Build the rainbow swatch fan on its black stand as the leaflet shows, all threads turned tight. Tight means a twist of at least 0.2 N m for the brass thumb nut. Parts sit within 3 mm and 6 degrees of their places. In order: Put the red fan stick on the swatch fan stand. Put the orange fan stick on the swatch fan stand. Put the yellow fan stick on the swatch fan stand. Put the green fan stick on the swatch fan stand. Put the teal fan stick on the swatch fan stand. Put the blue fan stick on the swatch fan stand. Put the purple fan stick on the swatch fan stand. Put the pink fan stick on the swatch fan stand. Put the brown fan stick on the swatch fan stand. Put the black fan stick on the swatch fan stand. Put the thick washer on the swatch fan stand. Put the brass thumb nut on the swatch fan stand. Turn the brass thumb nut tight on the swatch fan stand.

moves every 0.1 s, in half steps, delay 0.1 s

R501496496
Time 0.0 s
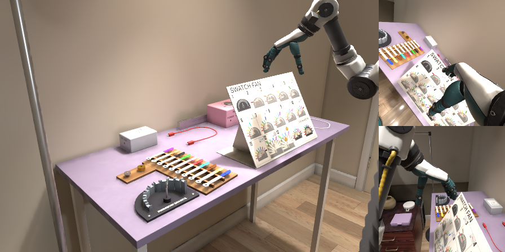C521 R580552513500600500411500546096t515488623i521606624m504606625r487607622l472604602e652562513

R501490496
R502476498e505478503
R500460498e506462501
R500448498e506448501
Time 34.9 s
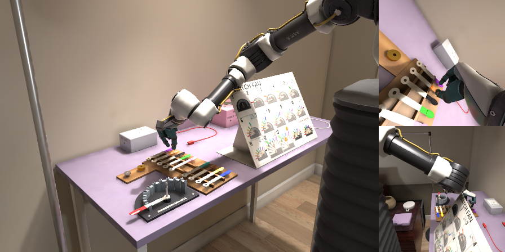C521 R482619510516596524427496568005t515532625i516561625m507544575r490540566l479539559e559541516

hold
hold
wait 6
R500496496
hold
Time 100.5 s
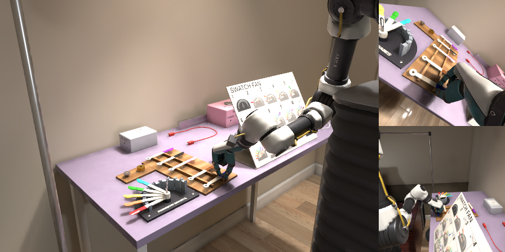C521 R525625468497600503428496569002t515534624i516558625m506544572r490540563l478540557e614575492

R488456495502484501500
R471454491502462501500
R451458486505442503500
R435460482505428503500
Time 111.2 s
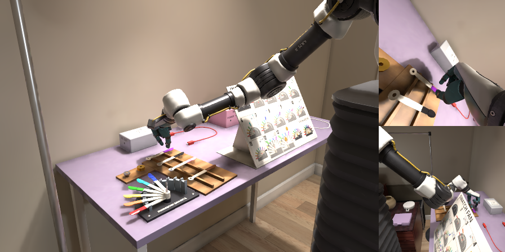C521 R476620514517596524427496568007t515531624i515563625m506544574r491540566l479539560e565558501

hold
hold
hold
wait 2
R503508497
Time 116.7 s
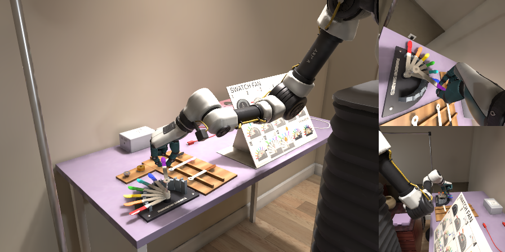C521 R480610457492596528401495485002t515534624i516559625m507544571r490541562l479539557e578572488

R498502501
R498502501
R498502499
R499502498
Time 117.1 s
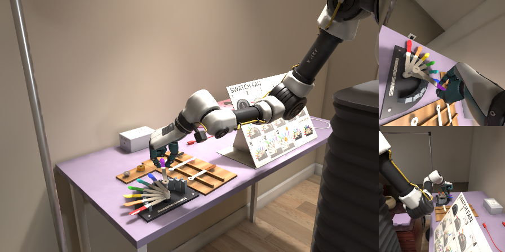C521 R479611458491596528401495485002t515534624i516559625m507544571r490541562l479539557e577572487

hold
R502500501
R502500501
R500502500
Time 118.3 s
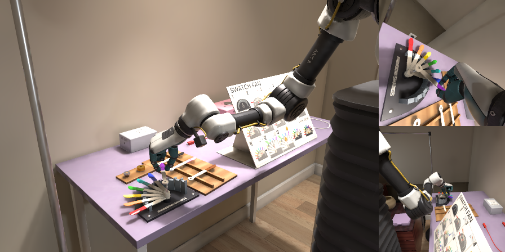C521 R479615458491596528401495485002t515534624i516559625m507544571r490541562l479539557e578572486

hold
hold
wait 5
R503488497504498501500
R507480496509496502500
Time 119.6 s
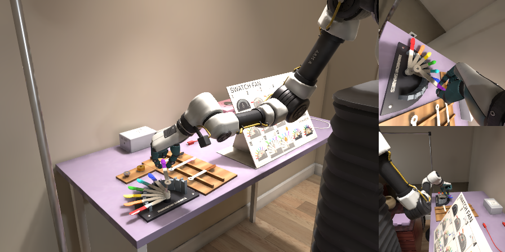C521 R481612457489593534402495481002t515534624i516559625m507544571r490541562l479539557e579573485

R496502501
R496502499
R498502499
R498502499
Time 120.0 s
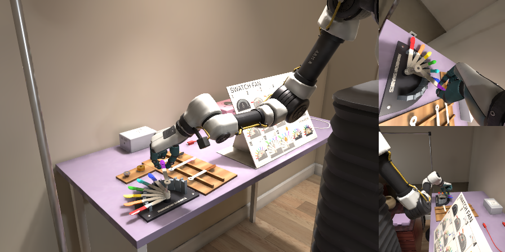C521 R480613458489593534402496481002t515534624i516559625m507544571r490541562l479539557e579573485

R500502500
R500502500
hold
R502500499
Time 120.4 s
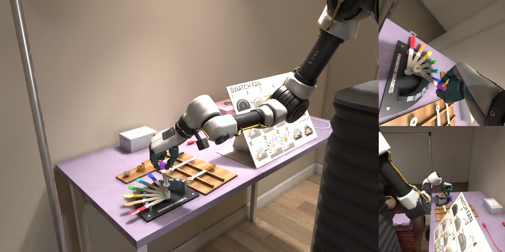C521 R479614458489593534402496481002t515534624i516559625m507544571r490541562l479539557e578573485

R501500498
R501502496
R501504496
R504504499
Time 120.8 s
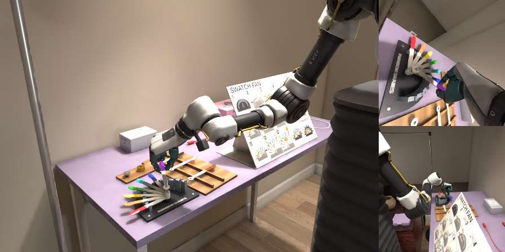C521 R479615458489593534402496481002t515534624i516559625m507544571r490541562l479539557e579573484

R504506501
R502506499
hold
hold
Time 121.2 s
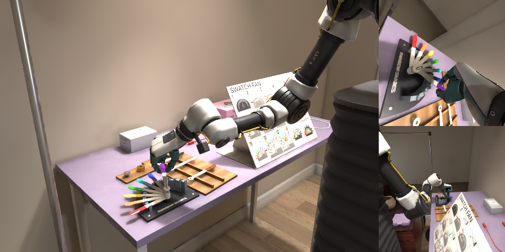C521 R479616458489593534402496481002t515534624i516559625m507544571r490541562l479539557e579574484

hold
R500506500
R502514499
R502518499
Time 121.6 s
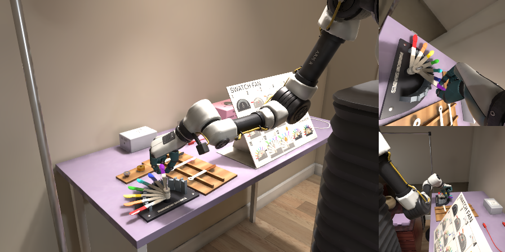C521 R479618458489593534402496481002t515534624i516559625m507544571r490541562l479539557e579574483

R501514498
R501512498
R501508498
R502504499
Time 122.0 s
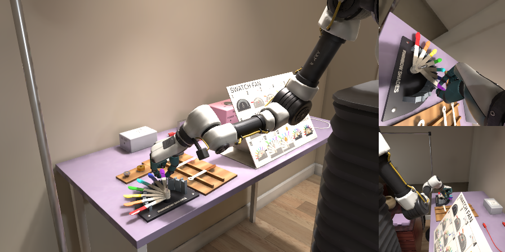C521 R479621458489593534402496481002t515534624i516559625m507544571r490541562l479539557e580574482

hold
hold
hold
Rt500501500i500499500
Rt499500500i500499500
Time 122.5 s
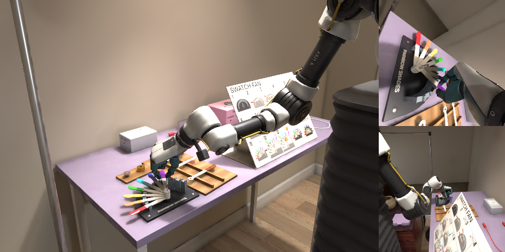C521 R479621458489593534402495481002t515534624i516559625m507544571r490541562l479539557e580574482

Rt500498500i500502500
Rt500497500i500503500
hold
Rt500499500i499503500m500500501r500500501l500500501
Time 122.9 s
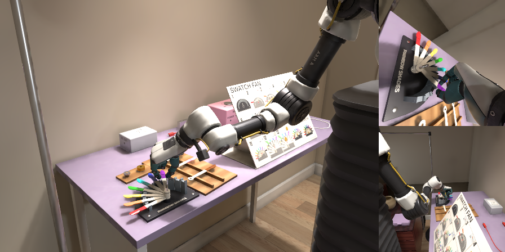C521 R479621458489593534402496481005t514532624i516560626m507544571r490541562l479539557e580574482

Rm500500502r500500502l500500502
hold
R501486498t501499501i500501500m500500502r500500502
R500466500l500500501
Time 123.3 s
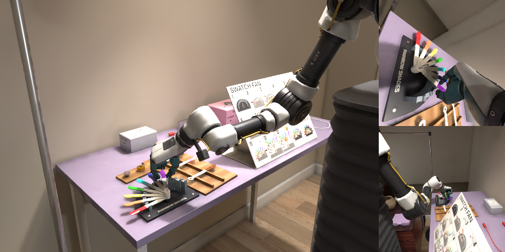C521 R479621458489593534402496481007t515531624i515563626m507544573r490541564l479539559e580574482

R504444507501504498500
R508428521503510495500m500500501r500499501
R513430546498526494500
R515446577490548492500
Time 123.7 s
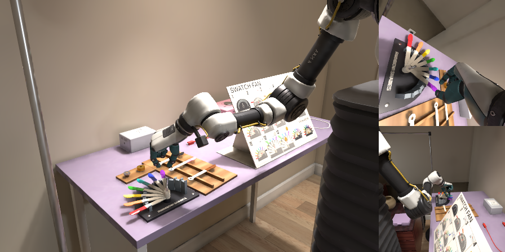C521 R481609462494594535401498489008t515530625i515563626m507544574r490540566l478539559e577571488

R516470604480570495500
R517492616473584499500
R527512615471584506500
R543528604473578514500
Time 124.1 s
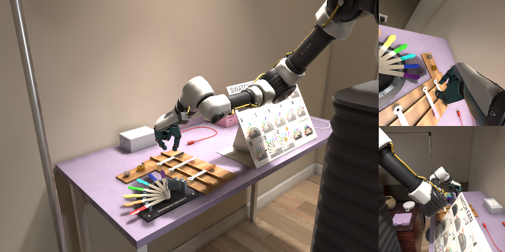C521 R485607483509598517408501539008t515530625i515563626m507544574r490540566l478539559e573558508

R558540578476562519500
R568548546483540521500
R561544519490520517500
R541538506497510511500
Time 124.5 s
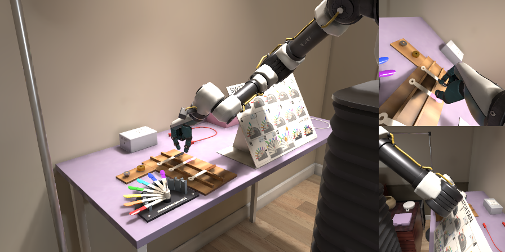C521 R496616494499600503424497565008t515530625i515563626m507544574r490540566l478539559e581550521

R519526501
hold
hold
hold
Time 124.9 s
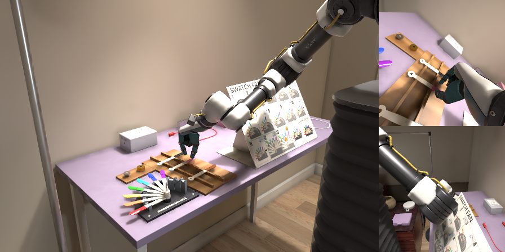C521 R498620494497600503426496567008t515530625i515563626m507544574r490540566l478539559e584552520

hold
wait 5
R499498496
hold
R499498498
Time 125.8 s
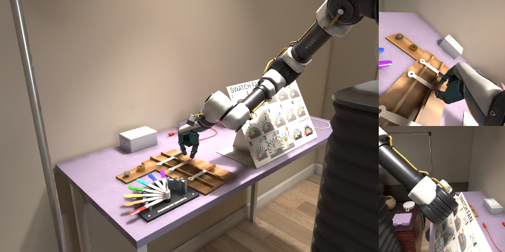C521 R498620494497600503425496567008t515530625i515563626m507544574r490540566l478539559e584553520

hold
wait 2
R499508498500502500500
R499520498
R499526496
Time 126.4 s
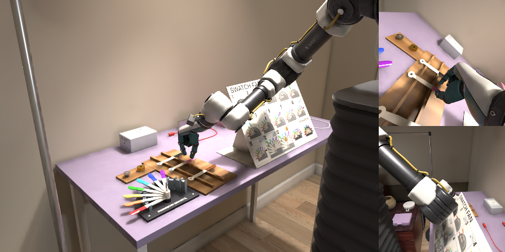C521 R498621494497600503426496567008t515530625i515563626m507544574r490540566l478539559e585555518

R501522496
R501514498
R499506498
hold
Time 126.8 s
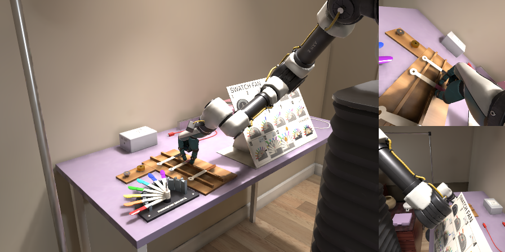C521 R498625494497600503426496567008t515530625i515563626m507544574r490540566l478539559e587558515

hold
hold
Rt500507500i501495500
hold
Ri501494500
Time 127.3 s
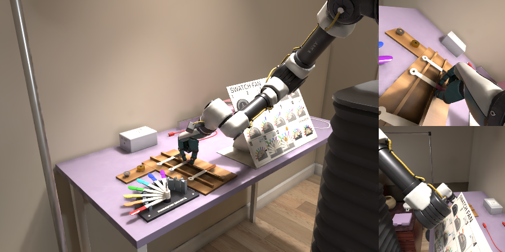C521 R498626494497600503426496567005t515533625i516561626m507544574r490540566l478539559e587558515

R499496498t500505500i500496500
Rt500504498i500496498m500500499r500500499l501500499
Ri500496498m500500498r500501498l501500498
Rm500500497
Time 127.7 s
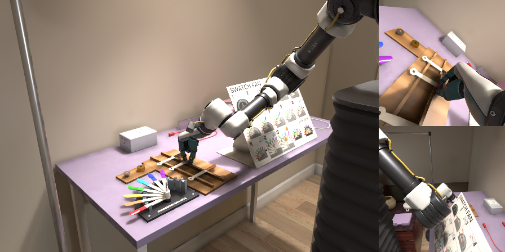C521 R498625494497600503426496567001t515536625i516559626m507544574r490540566l479539559e586558515

Rr500501498
R501488496
R501472496
R503454487499496498500
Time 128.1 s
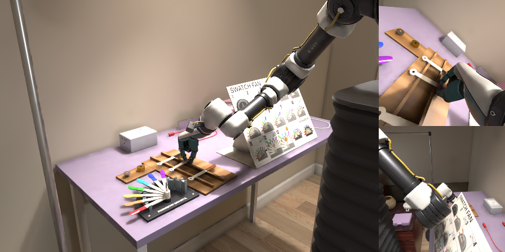C521 R498624494497600503426496567001t515535624i516559625m507544571r490541563l479539557e586557517

R507446471497490497500
R506448445496478493500
R500458417497462490500
R491470399498450492500
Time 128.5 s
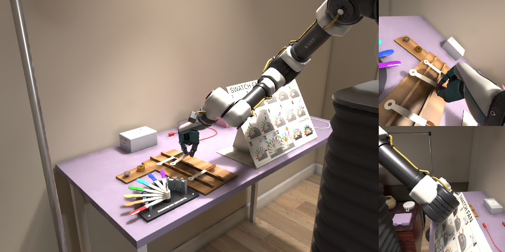C521 R499615487500600501420499559001t515535624i516559625m507544571r490541563l479539557e583552520

R485482390499444496500
R483486399501448502500
R487486412500456508500
R492486434501468510500
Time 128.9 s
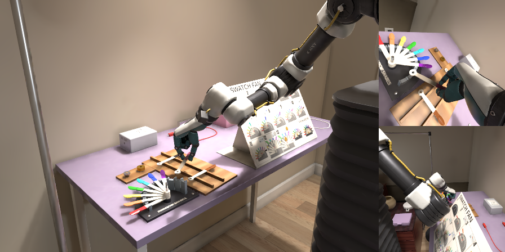C521 R496612467501600501404501528001t515535624i516559625m507544571r490541563l479539557e585563508

R498488453500478508500
R498490471500488506500
hold
hold
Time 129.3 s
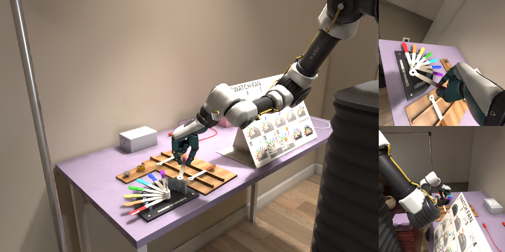C521 R495610459496600501401496515001t515535624i516559625m507544571r490541563l479539557e586567504

R499498498498500501500
hold
hold
hold
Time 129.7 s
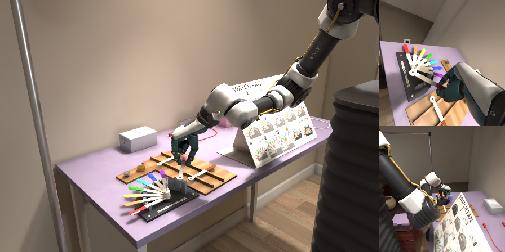C521 R495610459495600500401495514001t515535624i516559625m507544571r490541563l479539557e586566504

hold
Rt500503499i500497499m500500499r500500499l501499500
R502498499
hold
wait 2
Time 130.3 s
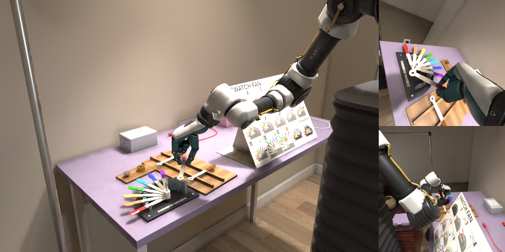C521 R495610459495600500401495514001t515535624i516559625m507544571r490541563l480538557e587566505

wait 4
R484498496500506500500
R467500494500510500500
R461502494500510500500
R465502495
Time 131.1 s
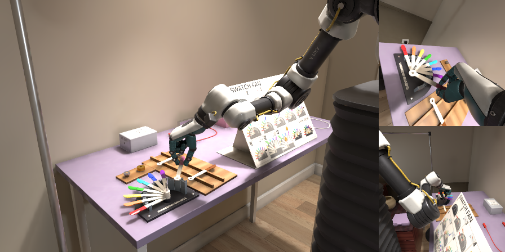C521 R491610459495600500402496518001t515535624i516559625m507544571r490541563l480538557e584568500

R479502497
R489504499
R498504499
R499504498
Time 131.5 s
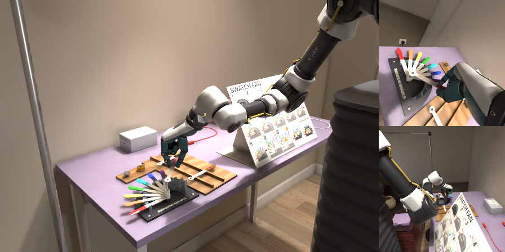C521 R487611459496600500402496520001t515535624i516559625m507544571r490541563l480538557e582569497

R499502498
R498502499
hold
R500500500
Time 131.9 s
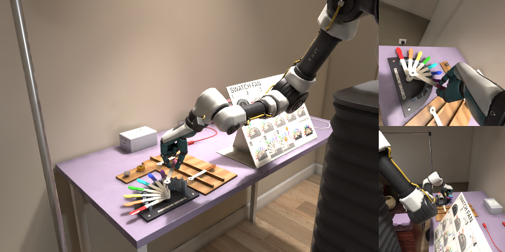C521 R487612459495600500402496520001t515535624i516559625m507544571r490541563l480538557e582569497

R502502499
R502502501
R499502498
R499502496
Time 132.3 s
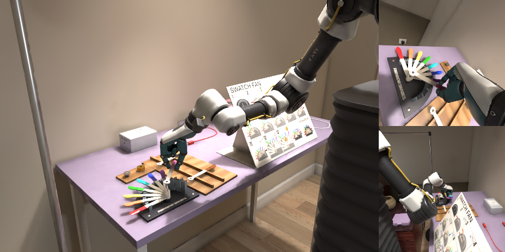C521 R487613459495600500402495520001t515535624i516559625m507544571r490541563l480538557e582569497

R501502496
R503504497
R503506497
R501506498
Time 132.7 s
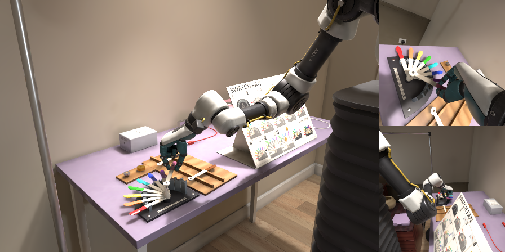C521 R487614459495600500402495520001t515535624i516559625m507544571r490541563l480538557e583570496

R499502498
R500500500
hold
hold
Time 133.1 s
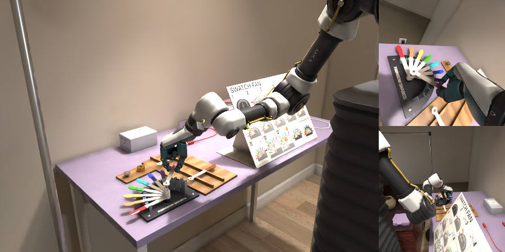C521 R487615459495600500402495520001t515535624i516559625m507544571r490541563l480538557e583570496

hold
hold
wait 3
R502506499
R502514499
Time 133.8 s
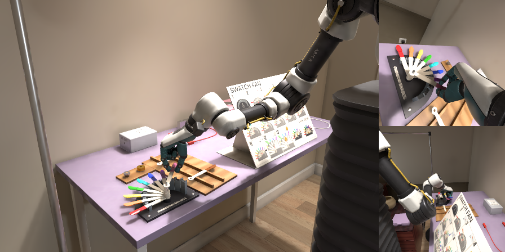C521 R487616459495600500402495520001t515535624i516559625m507544571r490541563l480538557e583570496

R501516498
R501512498
R501510498
R502510499
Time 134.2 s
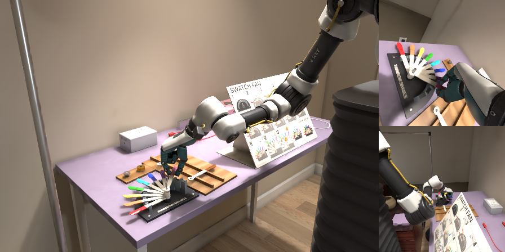C521 R487619459495600500402495520001t515535624i516559625m507544571r490541563l480538557e584571494

R501506498
hold
hold
hold
